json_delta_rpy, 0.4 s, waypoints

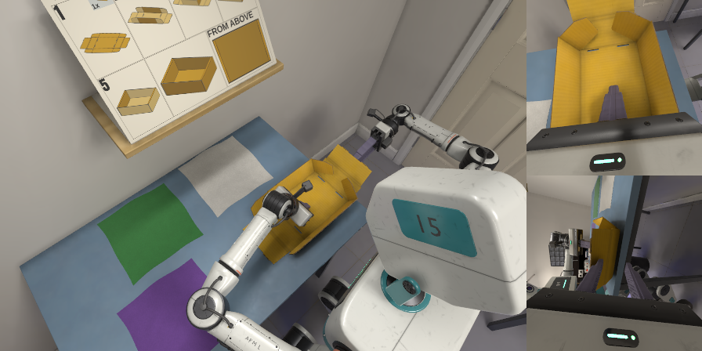R 381 -377 44, 8 94 -34, -3 -34 -94, 52. L 399 -137 19, -5 -58 -81, -100 9 -1, 0. Base. Camera 183 332 969, 36 -41 -84, -73 -69 2

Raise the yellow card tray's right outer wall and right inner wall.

{"right": {"position": {"x": 2.0, "y": 22.1, "z": 15.7}, "rotation": {"roll": -0.2, "pitch": 0.1, "yaw": -0.2}, "grip": 0.43}, "left": {"position": {"x": 1.4, "y": 1.0, "z": -6.9}, "rotation": {"roll": 0.6, "pitch": 0.0, "yaw": 0.1}}, "base": {"forward": -0.2, "left": 0.0, "turn_left": 0.0}}
